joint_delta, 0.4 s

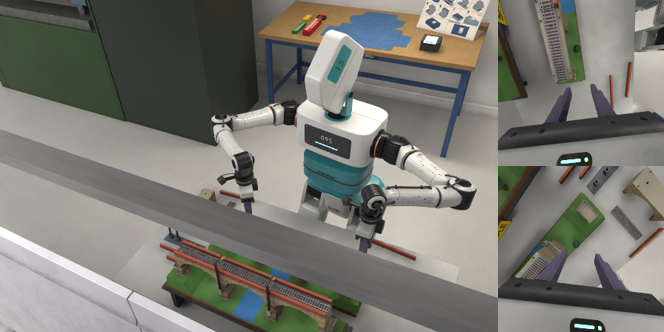R joints 97 32 -86 91 -84 98 105, 486 -139 199, 0 0 -100, -70 -71 0, 68. L joints 104 64 -88 108 100 -102 -36, 420 320 223, 0 -1 -100, -99 -17 0, 48. Torso joints 355. Base. Camera 1363 680 1444, -57 -51 -64, -62 78 -8

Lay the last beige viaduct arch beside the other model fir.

R466644498552471489211500 L500500500500500500501500 B500500500
